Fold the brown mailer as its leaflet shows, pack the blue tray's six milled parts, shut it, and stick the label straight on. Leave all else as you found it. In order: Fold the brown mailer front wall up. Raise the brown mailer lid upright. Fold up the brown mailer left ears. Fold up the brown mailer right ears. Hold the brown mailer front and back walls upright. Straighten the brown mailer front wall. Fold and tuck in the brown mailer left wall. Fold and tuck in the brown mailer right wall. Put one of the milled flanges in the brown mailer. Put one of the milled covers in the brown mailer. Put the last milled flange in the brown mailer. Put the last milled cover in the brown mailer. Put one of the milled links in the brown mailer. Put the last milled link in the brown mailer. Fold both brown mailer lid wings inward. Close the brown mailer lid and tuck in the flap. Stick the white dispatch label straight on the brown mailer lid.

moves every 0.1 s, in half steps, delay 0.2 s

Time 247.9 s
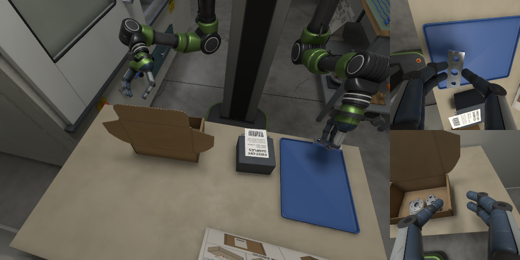C555 R439628381480557421403500525044t500469645i512530647m488530647e507625463 L599638331499599484456485411025t500521645i512479646m488479646e611625432

L373488521494548490500
L374492525494548490500
L376492528494546491500
L375494533494544491500
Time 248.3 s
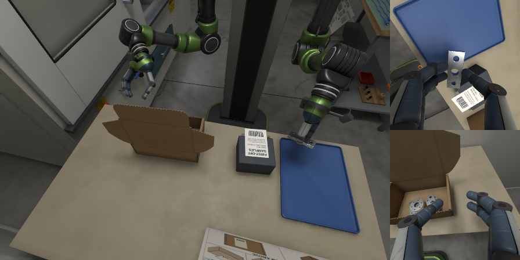C555 R439628381480557421403500525044t500469645i512530647m488530647e507625463 L573634334500598478427485433025t500521645i512479646m488479646e609625428

L376496535495542493500
L377498536495540493500
L377500536496536495500
L377502536499534496500
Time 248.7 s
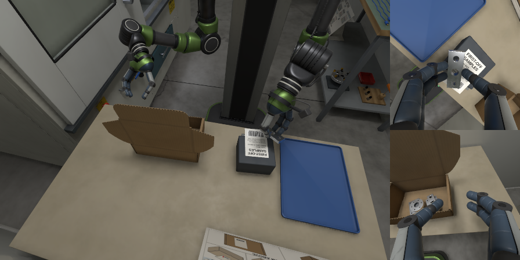C555 R439628381480557421403500525044t500469645i512530647m488530647e508625463 L551633339500597475411488456025t500521645i512479646m488479646e605624425

L378504534499528496500
L376502530501524497500
L376502528501520497500
L376502524504516499500
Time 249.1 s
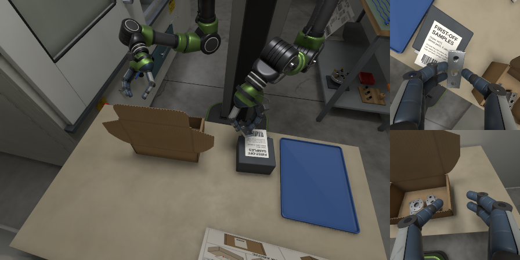C555 R439628381480557421403500525044t500469645i512530647m488530647e508625463 L528633346498596473404491475025t500521645i512479646m488479646e597623419

L374502520506510500500
L375502516507504501500
L376502517509502501500
L377504521508500499500
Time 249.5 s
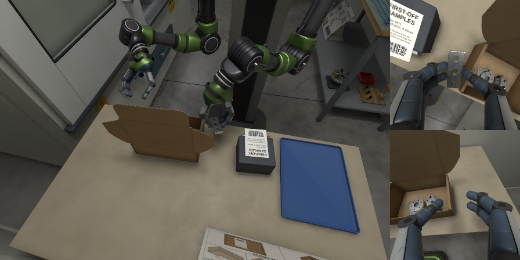C555 R439628381480557421403500525044t500469645i512530647m488530647e508625463 L508634350498597476402493483025t500521645i512479646m488479646e587620415

L383516525513500499500
L396526525514500499500
L434524518513500499500
L470512510
